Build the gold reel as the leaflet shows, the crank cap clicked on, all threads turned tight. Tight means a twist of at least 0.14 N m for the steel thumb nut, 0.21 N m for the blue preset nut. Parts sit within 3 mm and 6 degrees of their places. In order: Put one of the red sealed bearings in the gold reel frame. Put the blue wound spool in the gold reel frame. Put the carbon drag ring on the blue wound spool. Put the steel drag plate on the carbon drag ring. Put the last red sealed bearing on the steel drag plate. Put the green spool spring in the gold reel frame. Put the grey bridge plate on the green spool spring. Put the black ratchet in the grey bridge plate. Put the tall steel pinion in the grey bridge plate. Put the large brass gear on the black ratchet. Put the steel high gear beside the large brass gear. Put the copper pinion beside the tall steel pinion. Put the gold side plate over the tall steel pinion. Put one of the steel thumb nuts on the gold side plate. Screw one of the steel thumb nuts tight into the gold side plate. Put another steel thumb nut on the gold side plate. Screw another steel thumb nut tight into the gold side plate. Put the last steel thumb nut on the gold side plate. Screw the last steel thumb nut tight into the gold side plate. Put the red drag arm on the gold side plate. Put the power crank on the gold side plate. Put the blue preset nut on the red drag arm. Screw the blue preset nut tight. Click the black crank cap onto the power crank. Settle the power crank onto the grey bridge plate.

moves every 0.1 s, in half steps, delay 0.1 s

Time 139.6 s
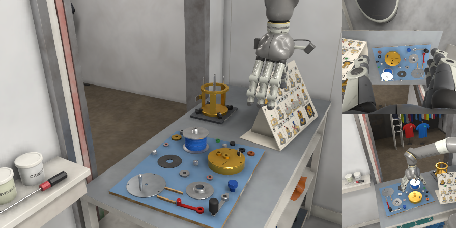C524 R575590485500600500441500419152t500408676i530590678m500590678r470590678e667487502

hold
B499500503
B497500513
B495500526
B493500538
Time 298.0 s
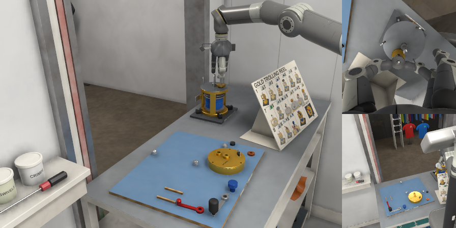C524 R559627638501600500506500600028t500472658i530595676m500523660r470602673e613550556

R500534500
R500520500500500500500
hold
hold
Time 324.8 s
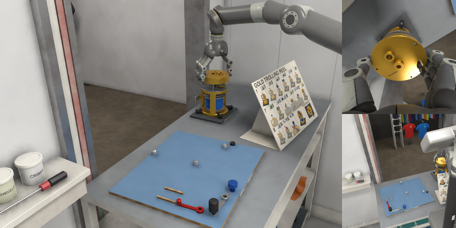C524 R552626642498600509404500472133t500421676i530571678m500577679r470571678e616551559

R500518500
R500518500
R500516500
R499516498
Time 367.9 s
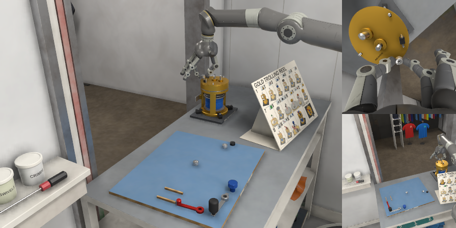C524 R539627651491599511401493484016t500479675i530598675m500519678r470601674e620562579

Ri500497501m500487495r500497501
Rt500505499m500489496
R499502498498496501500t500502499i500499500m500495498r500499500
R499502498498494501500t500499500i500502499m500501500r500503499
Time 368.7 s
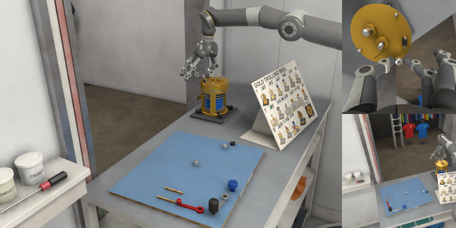C524 R538628650490599510406494467021t500477675i530597675m500522678r470602673e620559579

R501502502509428495500t500498500
R498502501509426495500t500498500
R498500501508426493500
R501500502509428492500
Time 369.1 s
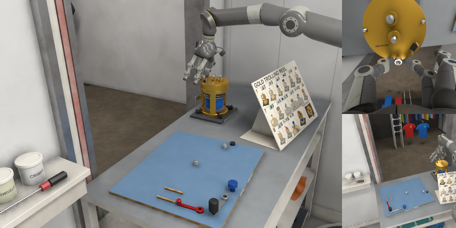C524 R538628650488599510437500423024t500475675i530597675m500523678r470602673e621555579

R500500500506450494500
R502500499503480498500t500501500
R500502500500496500500
hold
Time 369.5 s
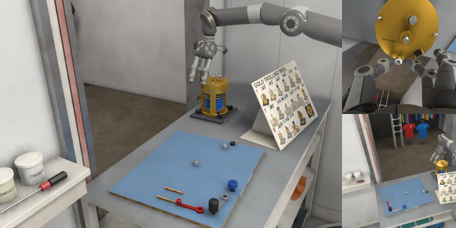C524 R538628651488599510463505407024t500475675i530597675m500523678r470602673e621555579

hold
Rt500499501i500515492m500499500r500512492
Rt500503501i500528482m500496500r500523483
Rt500503501
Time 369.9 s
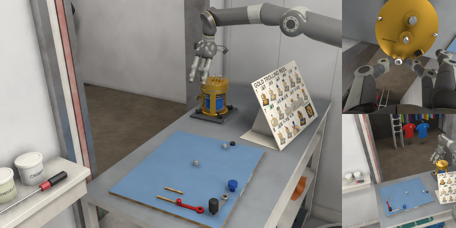C524 R539628651488599510462504407023t500475675i530606671m500522678r470608670e621556580

Rt500504500m500496500
Rt500499500m500496500
Rt500502499i500502498m500497499r500501500
Rt500506498i500499501m500493497r500495504
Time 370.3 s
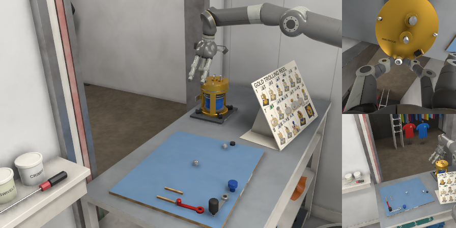C524 R539628651488599510462505408019t500476676i530623659m500519678r470624657e621556580

Rt500509497i500494505m500489496r500493506
Ri500491507r500492506
R500500500499516503500i500491507r500492506
R499500503496540505500i500492506r500492506
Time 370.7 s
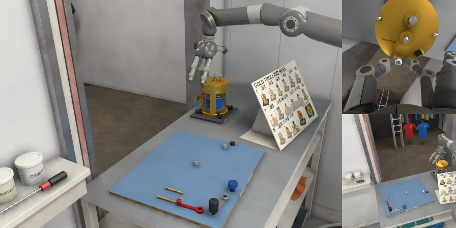C524 R538628651488599510461504408017t500478675i530616664m500518677r470617663e621556580

R498498501492564507500i500492505r500492505e490510495
R498500501491584508500i500494504r500492505
R500500500491594508500i500495503m500489496r500492505
R500500500490598506500i500494503r500492505
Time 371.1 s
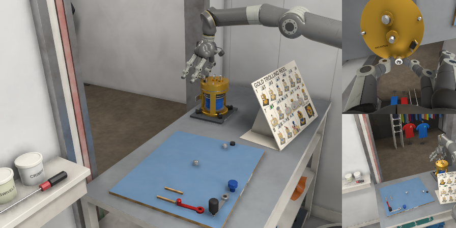C524 R538628651489599510419497441016t500478675i530607670m500518678r470607669e620556578

R497500499493580504500r500492505
R497502499497542502500i500495502r500492504
Ri500495502
Ri500494503r500496502
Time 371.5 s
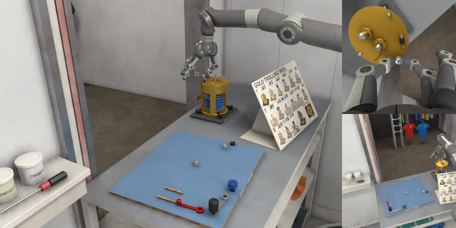C524 R538627651492599511401493485016t500479675i530600674m500519678r470598675e619562579

hold
Rt500504499i500499501m500493498r500499500
R500502500498496501500t500501500i500503499m500499500r500501499
R500502500500486500500t500498500i500503498m500501500
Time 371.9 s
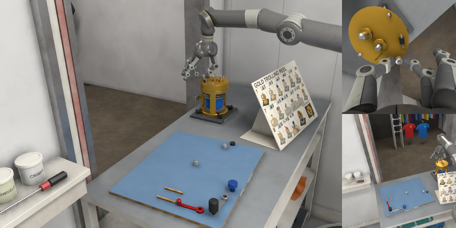C524 R539627651492599511402494484017t500479675i530596676m500519678r470595676e619563579

R498502501503472501500t500497500m500502499
R498502501503456501500t500496500m500502499
R501502502506440499500
R499502503507430496500
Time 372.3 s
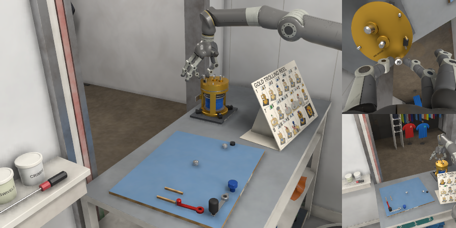C524 R538628651489599510409494459022t500476675i530599674m500521678r470596675e620559579

R500500500508426493500
R500502500509428492500i500503498m500502500r500504498
R500500500510428494500i500506497r500507497
R500498500506442494500t500500501i500511494r500512494
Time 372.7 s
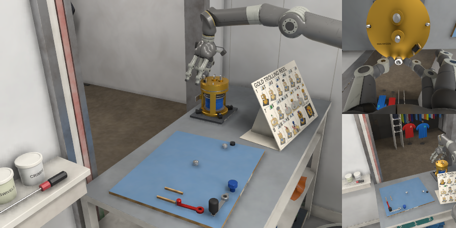C524 R538628651489599510444502417024t500475675i530600673m500522677r470598674e620556579

R501500502502470496500i500510495r500510494
R499502503i500509494m500501501r500510494
Rt500499500i500508494r500510494
hold
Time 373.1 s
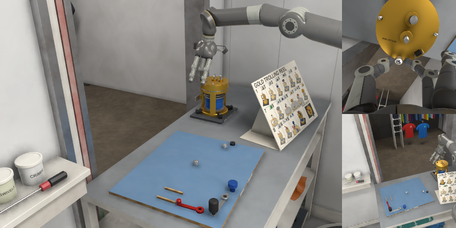C524 R538628651489599510463505407025t500475676i530612667m500523678r470612667e621556579

Rt500504500i500511491m500496500r500511491
Ri500509493
Rm500495500
Rt500499500m500496500
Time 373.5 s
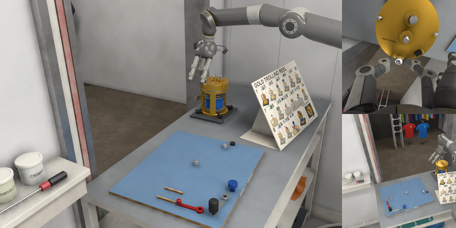C524 R538628651489599510462505407020t500477676i530624658m500520678r470623658e621557579

Rt500501500m500499500
Rt500504499i500497503m500495498r500498502
Rt500508497i500493506m500491496r500493506
Rt500509497i500493506m500489496
R500500500499510503500i500492506m500489496r500492506
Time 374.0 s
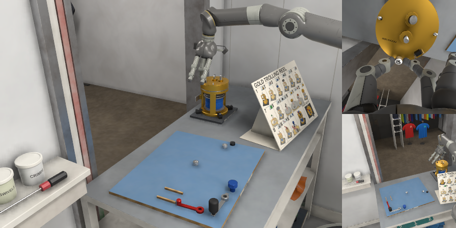C524 R538628651489599510462505407017t500478676i530622659m500519677r470622659e621557579

R500500500498532504500i500492506r500492506
R500500500494556506500i500492506r500492506
R500500500491578508500i500492505r500492505
R500500500489592509500i500492505r500492505
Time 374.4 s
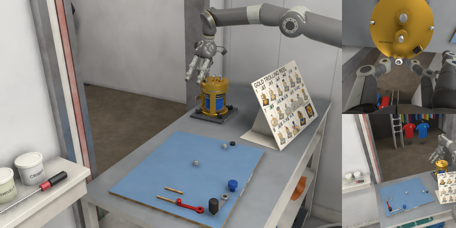C524 R538628651488599510442501419016t500479675i530612667m500519677r470612667e621555579

R499500498490598506500i500492505r500492505
R499500498491592505500i500492505m500488496r500492504
R498502497495554503500
R498502497
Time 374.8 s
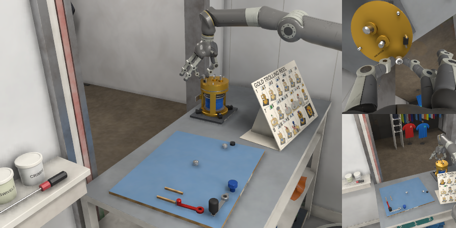C524 R539627651491599511403494477016t500479675i530603673m500519678r470602673e619560579

Rt500506498i500499500r500495502
hold
Rt500504499m500491497r500498501
Rt500501500m500497499r500502499
R497502499500492500500t500499500m500501500r500503499
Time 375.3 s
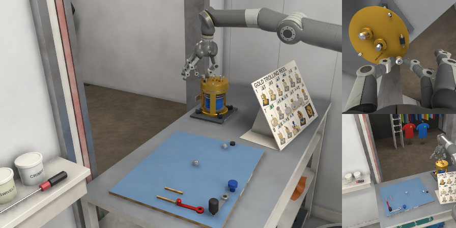C524 R539627651492599511402493484016t500479675i530599675m500519678r470596676e619562579

R497502499501476502500t500497500m500502500
R500502500503460501500t500497500m500503500
R500502500506442499500m500503500
R499502503507432496500t500498500
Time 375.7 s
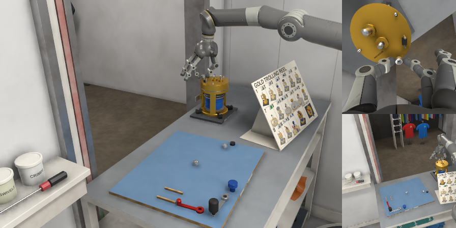C524 R539627650490599510406494468021t500477675i530599674m500521678r470599675e620558578

R499502503508428493500t500498500
R500502500508426493500
R499500498508428493500
R500500500508436493500
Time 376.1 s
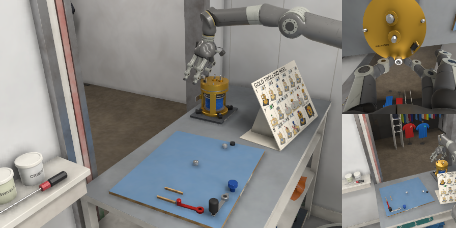C524 R538628651489599510436500423024t500475675i530599674m500523678r470599675e621556579

R501500502505462497500
R501502502502488499500t500501500
Rm500501500
hold
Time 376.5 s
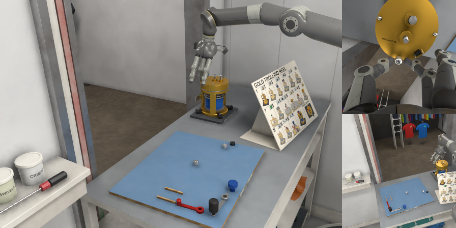C524 R538628651488599510462505407024t500475675i530599674m500523678r470599675e621555579

Rt500503501i500525482m500496500r500526482
hold
Rt500503501m500496500
Rt500499500m500496500
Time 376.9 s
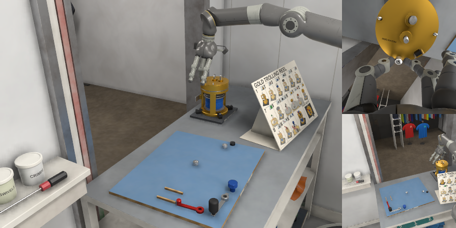C524 R538628651488599510462505408020t500477676i530617663m500521678r470618663e621556579

Rt500501499i500502499m500498499
Rt500505498i500499501m500493498r500497503
Rt500508497i500495505m500490496r500493506
R500500500t500508497i500493506m500489496r500493506
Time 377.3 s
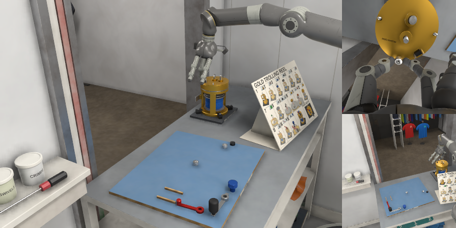C524 R538628651488599510462505408018t500477675i530624657m500519678r470624657e621556579

R500500500500504500500t500508498i500492506r500492506
R500500500498524504500i500492506r500492506
R500500500494548506500i500492506r500492506
R500498500492572507500i500492505r500492505
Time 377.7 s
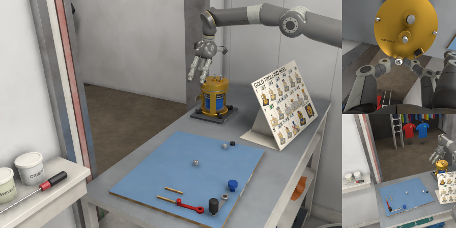C524 R538628651488599510455503411017t500478675i530615664m500519677r470614665e621555579

R498500501491590508500i500492505r500492505
R499500498491598508500i500492505m500489496r500492505
R499500498490596506500t500506498i500492505r500492504
R497502499493566504500i500492504
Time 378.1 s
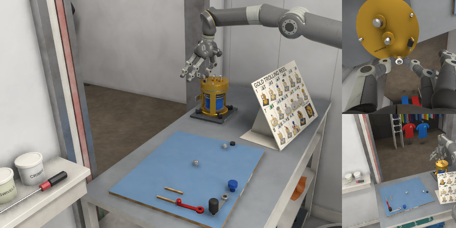C524 R539627651490599511410495456016t500479675i530605671m500519678r470605672e620557578

hold
R499502498498504501500i500495502r500495502
hold
hold
